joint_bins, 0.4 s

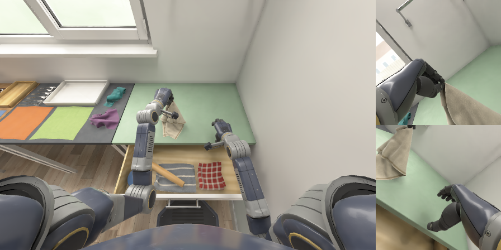R joints -30 -10 21 113 -2 -47 6, 474 -152 908, 34 3 -94, 94 10 34, 80, tips 15 0 124, 21 94 126, 3 95 125, -13 95 122, -27 94 107. L joints -24 19 21 93 12 -37 -19, 635 95 1010, 61 -15 -78, -76 19 -63, 0, tips 16 -39 123, 23 -49 125, 5 -40 122, -12 -54 120, -28 -49 109. Torso joints 645. Base. Head 0 54. Camera 106 0 1496, 58 0 -81, 0 -100 0

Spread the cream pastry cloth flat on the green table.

128 128 128 128 128 128 128 212 128 128 128 128 128 128 128 128 128 128 128 128 128 128 128 129 148 133 100 132 132 114 0 128 128 128 128 128 128 128 128 128 128 128 128 128 128 128 128 128 128 128 128 128
